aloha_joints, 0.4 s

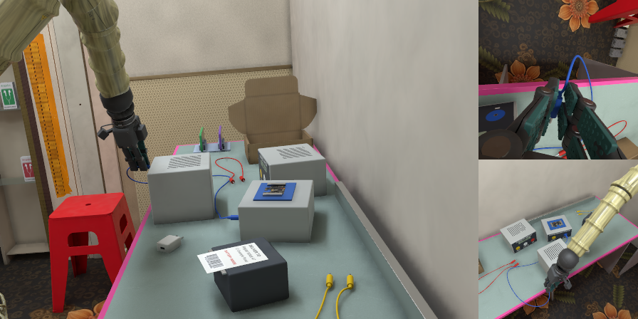R joints 136 23 45 126 -77 -31 123, 605 40 871, 22 31 -92, 55 74 38, 11. Torso joints 484. Base. Camera 316 -1342 1244, 39 88 -27, 90 -42 -8
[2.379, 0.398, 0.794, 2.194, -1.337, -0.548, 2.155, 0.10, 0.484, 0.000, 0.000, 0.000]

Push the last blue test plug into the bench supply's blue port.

[2.355, 0.396, 0.828, 2.203, -1.180, -0.789, 1.900, 0.00, 0.484, 0.000, 0.000, 0.000]
